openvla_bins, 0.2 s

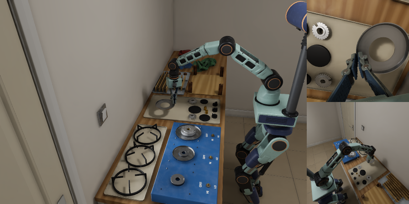R 146 -8 1797, 4 86 52, -97 16 -19, 4. Base. Camera 1886, -5 -86 -51

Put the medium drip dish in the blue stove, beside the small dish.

134 140 93 126 107 114 0 128 128 128
